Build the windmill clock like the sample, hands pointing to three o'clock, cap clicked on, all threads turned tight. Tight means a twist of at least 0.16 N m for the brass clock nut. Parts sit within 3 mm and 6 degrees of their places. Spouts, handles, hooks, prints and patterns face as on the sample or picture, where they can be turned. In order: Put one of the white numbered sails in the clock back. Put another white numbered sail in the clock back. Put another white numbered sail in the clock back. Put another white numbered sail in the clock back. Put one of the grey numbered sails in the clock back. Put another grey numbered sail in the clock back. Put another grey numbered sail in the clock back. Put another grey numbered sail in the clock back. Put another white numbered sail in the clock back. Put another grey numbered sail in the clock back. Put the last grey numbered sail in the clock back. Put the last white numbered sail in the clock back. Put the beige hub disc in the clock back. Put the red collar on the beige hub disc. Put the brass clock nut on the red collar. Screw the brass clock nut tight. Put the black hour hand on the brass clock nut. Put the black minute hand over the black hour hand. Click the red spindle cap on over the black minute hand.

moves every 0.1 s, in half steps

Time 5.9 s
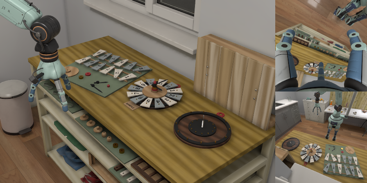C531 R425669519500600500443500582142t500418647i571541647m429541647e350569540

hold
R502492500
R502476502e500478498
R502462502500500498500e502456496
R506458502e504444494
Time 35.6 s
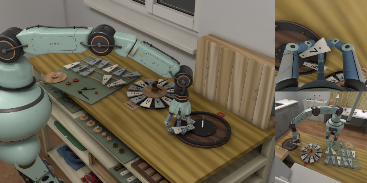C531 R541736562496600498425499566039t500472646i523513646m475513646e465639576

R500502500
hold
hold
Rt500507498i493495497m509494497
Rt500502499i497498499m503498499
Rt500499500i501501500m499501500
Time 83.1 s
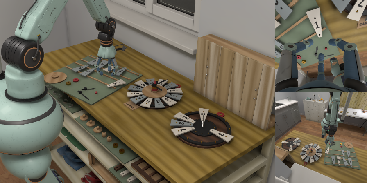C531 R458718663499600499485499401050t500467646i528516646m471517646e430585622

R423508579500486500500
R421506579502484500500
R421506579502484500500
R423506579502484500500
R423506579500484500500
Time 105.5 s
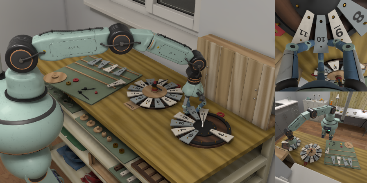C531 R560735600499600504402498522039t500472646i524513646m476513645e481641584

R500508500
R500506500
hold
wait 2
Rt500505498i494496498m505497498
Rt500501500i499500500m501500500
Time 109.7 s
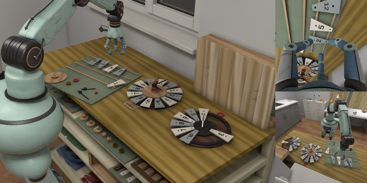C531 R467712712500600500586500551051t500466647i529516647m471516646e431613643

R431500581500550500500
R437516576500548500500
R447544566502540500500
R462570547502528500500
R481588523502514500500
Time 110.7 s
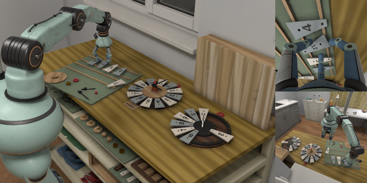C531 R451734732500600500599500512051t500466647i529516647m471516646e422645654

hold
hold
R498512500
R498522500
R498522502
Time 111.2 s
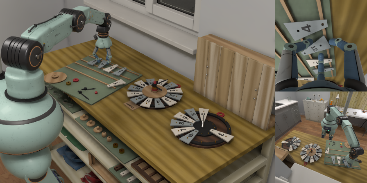C531 R451736732500600500599500512051t500466647i529516647m471516646e422648654

R500514502
R500508500
hold
hold
Rt500506500i495497500m504498501
hold
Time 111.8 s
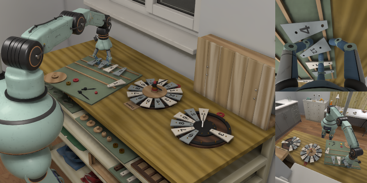C531 R451739732500600500599500512049t500467647i528516647m472516646e422650654

Rt500506500i495497500m504498500
Rt500502499i497499499
Rt500506498i493496497m507496497
Rt500509496i489494495m511493495
Rt500511496i487492494m514492494
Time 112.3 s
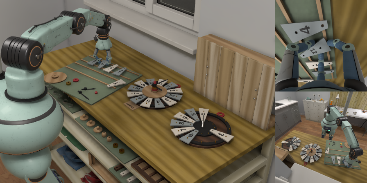C531 R451739732500600500599500512040t500472646i524514646m475514646e422650654

Rt500511496i487492494
R500498500i487493495
R500488500
R500474500
R500452500
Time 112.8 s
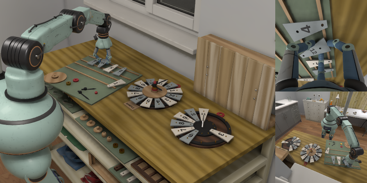C531 R451736732500600500599500512039t500473646i523513646m475515646e422647654

R500434500
R500424500
R500428498
R500446498i488493495m513491494
R500466500
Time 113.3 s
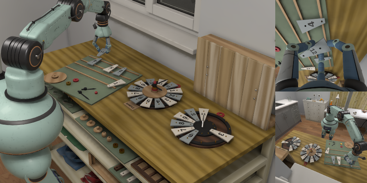C531 R451719732500600500599500512039t500473646i523513646m475515646e422633653

R500484500
hold
hold
hold
B500499500
B500497500
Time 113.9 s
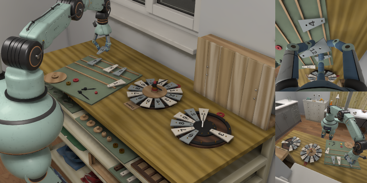C531 R451716732500600500599500512039t500473646i523513646m475514646e422632653

R500500500 B500494500
B500490500
B500487500
B500484500
B500481500
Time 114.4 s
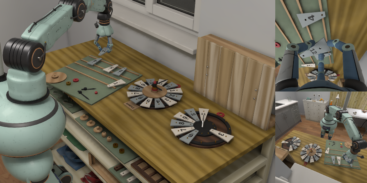C531 R454716727500600500599500512039t500473646i523513646m475514646e425632648

B500478500
B500475500
B500473500
Rm512491495 B500471500
B500468500
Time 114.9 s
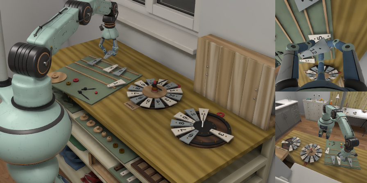C531 R462716716500600500599500512039t500473646i523513646m475514646e433632637

B500466500
B501465500
B501464500
B500463500
B500462499
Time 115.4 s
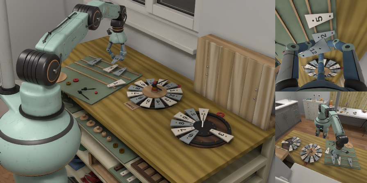C531 R474716701500600500599500512039t500473646i523513646m475514646e445632622

B500461499
B500461500
B500461500
Ri489493496 B500462500
B500462500
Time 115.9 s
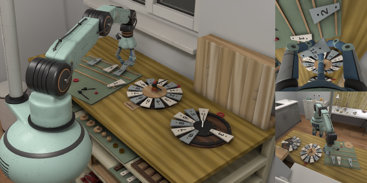C531 R487716683500600500599500512039t500473646i523513646m475514646e458632605

B500463500
B500464500
B501465500
B501467500
B500469500
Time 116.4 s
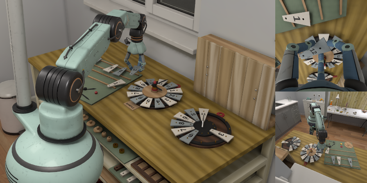C531 R499716668500600500599500512039t500473646i523513646m475514646e470632589

B500472500
B500474500
B500476500
B500479500
B500482500
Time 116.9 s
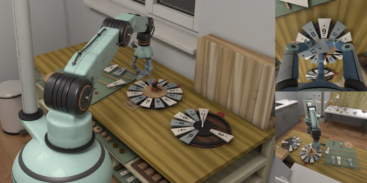C531 R508716656500600500599500512039t500473646i523513646m475514646e478632578

B500485500
B500488500
B500491500
B500494500
hold
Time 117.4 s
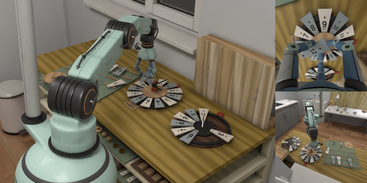C531 R511716652500600500599500512039t500473646i523513646m475514646e482632573

hold
hold
R500486500
R506470494
R529462479500504500500
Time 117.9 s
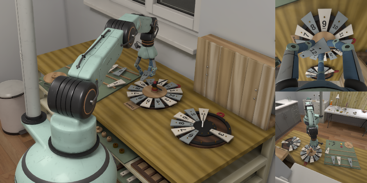C531 R511713651500600500599500512039t500473646i523513646m475514646e482630572

R554466462500506500500
R570486449500508500500
R580508441502510498500
R584520439502510498500
R585520437500510498500
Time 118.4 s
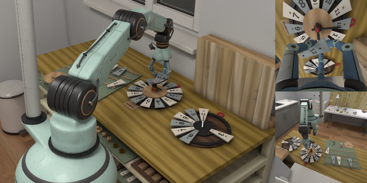C531 R530711637501600501600499504039t500473646i523513646m475514646e492619565

R582522439500510500500
R582522439500510500500
R584522439500510498500
R584520439502510498500
R584520439502512498500t500512496i490493496m512490495
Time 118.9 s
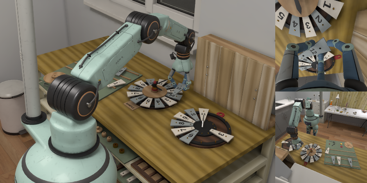C531 R553717621501600502600499495039t500473646i523513646m475514646e504619557

R585522437500510498500
R582522439500510498500
R582522441500510498500
R582522439502510498500
R580524439502510498500
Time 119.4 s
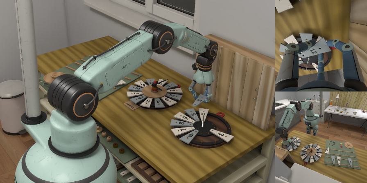C531 R576723604502600502599498485039t500473646i523513646m475514646e516626548

R574534445500510498500
R562544456500508500500
R537544473
R516534489
R502518498500500498500
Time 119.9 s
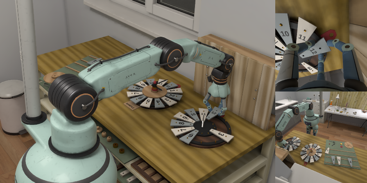C531 R589732594502600503598498479039t500473646i523513646m475514646e523639543

R500506500
hold
hold
R500500504502498502500
R500502506502496502500
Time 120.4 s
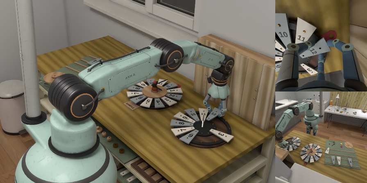C531 R589734594502600504598499480039t500473646i523513646m475514646e523640543

R502504504
R500506502
R500508500
R500508500
R500508500
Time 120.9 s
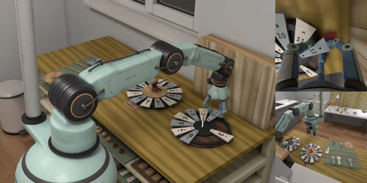C531 R589736595502600504598499481039t500473646i523513646m475514646e523642543

R500506500
R500502500500500502500
hold
hold
hold
Rt500506498i495496498m507495498
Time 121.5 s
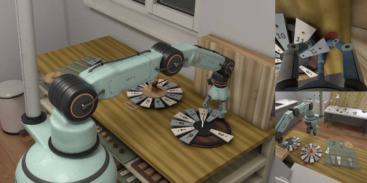C531 R589736594501600504598500481039t500473646i523513646m475514646e523644543

Rt500499500i499500500m501500500
Rt500498500i502501500m498501500
Rt500496500i504502500m496502500
hold
hold
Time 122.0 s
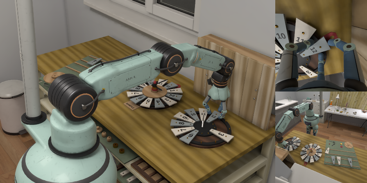C531 R589736595501600504598500481046t500469646i526515646m472516647e523644543

Rt500498500i502501500m500501500
hold
R500496500i501501500
R500484500i501501500
R500466500
R500446500
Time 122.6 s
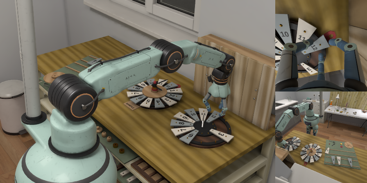C531 R589731595501600504598500481050t500467647i528516646m471517647e523641543

R500432500
R500430500
R500438500500500500500
R500458500
R500478498
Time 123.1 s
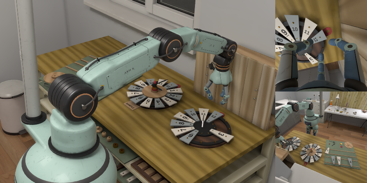C531 R589716595502600504598499481050t500467647i529516646m471517647e522629542

R500490500
R500498500
hold
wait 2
B500503500
B500507500
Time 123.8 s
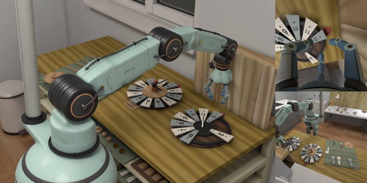C531 R589715595501600504598499481050t500467647i529516646m471517647e521628542

B500510500
B500514500
B500517500
B500520500
B500523501
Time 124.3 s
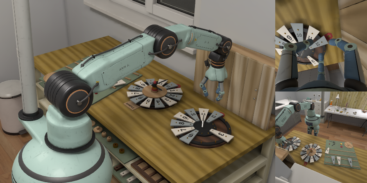C531 R584715601501600504598499481050t500467647i529516646m471517647e517628549

B500526501
B500528500
B500530500
B499533500
B499535500
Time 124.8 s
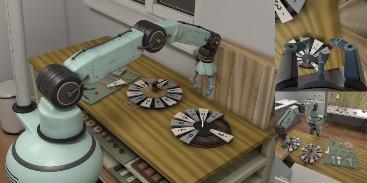C531 R575715614501600504598499481050t500467647i529516646m471517647e507628562

B500536501
B500537501
B500538500
B500539500
B500539501
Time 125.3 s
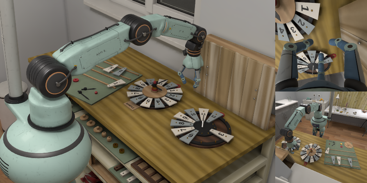C531 R562715631501600504598499481050t500467647i529516646m471517647e495628578

B500538501
B500538500
B500538500
B499537500
B499535501
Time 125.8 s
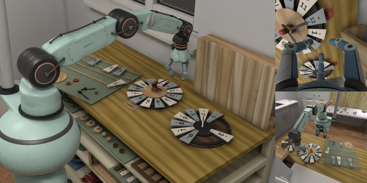C531 R549715648501600504598499481050t500467647i529516646m471517647e482628595

B500533501
B500531500
B500529500
B500527500
B500525500
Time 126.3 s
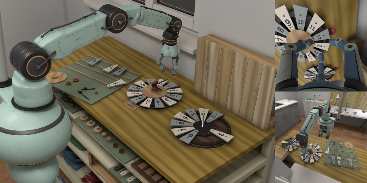C531 R539715661501600504598499482050t500467647i529516646m471517647e472628608

B500521500
B500518500
B500515500
B500512501
B500509501
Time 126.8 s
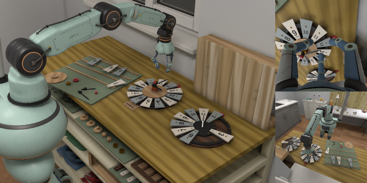C531 R533715669501600504598499482050t500467647i529516646m471517647e466628616

B500505500
hold
hold
hold
hold
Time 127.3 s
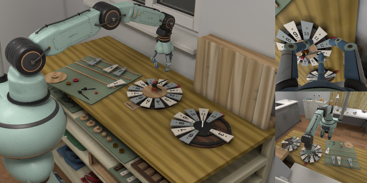C531 R533715670501600504598499482050t500467647i529516646m471517647e465628617

hold
hold
hold
R490496506500504500500
R475492513500510500500
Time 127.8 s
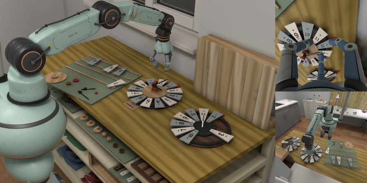C531 R531715671501600504598499479050t500467647i529516646m471517647e465628617

R451494526500520502500
R426500537500528502500
R414506545498532502500
R410508547498534502500
R410510547498536502500
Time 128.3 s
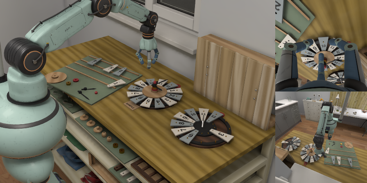C531 R510716682501600502588500453050t500467646i529516646m471517647e456617623

R410508547500536502500
R410510547500536502500
R410510547498536502500
R410510547498536502500
R410508547500536502500
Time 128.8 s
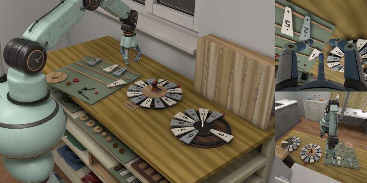C531 R486719694501600501567500426050t500467646i529516646m471517647e444613631

R412508547500536502500
R412510547500536502500
R412514545498534502500
R414522543498532502500
R431544535500528500500
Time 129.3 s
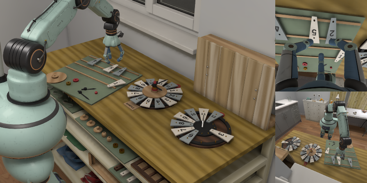C531 R462723707500600500540500409050t500467646i529516646m471517647e432614639

R451562526500520500500
R475556513500510500500
R494540504
R502518500
hold
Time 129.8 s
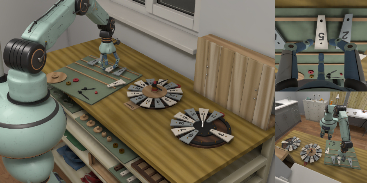C531 R457734709500600499534499406050t500467646i529516646m471517647e430623643

R500500500
hold
R500502500
R502512500
R502522500500500502500
R502522500
R500516500
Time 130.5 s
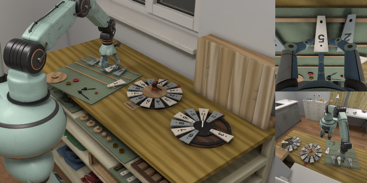C531 R458737709499600499534500406050t500467646i529516646m471517647e430626644

R500508500
hold
hold
Rt500505500i496498500m504497500
hold
R500500502t500505500m504497500
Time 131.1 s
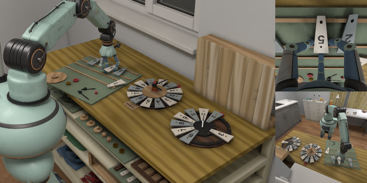C531 R458739709499600499534500406044t500471647i526515646m474515647e430626644

Rt500503500i496498500m503498500
Rt500503499i496497499m505497498
Rt500507497i490494496m510494496
Rt500511496i487492494m514492494
hold
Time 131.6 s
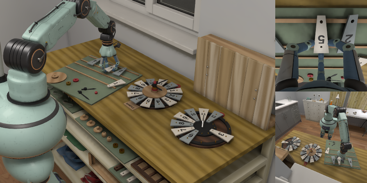C531 R458739709499600499534500406039t500473646i524514646m476513646e430627644

R500498500
R500484500m512494495
R500466500
R500438498
R502416494
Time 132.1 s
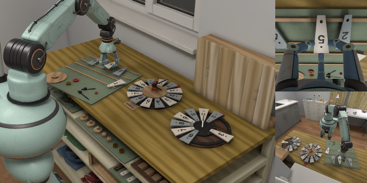C531 R458731709499600500534500406039t500473646i524514646m477513646e430621643

R513408478
R528418457500498500500
R543448436498494500500
R553476418498492500500
R557494412498492500500
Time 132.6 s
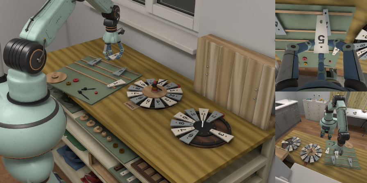C531 R466714696500600500538500407039t500473646i524514646m477513646e433603632

R557500412498492500500
R558502410498492500500
R560500410498492500500
R558500410498492500500
R558500408498492500500
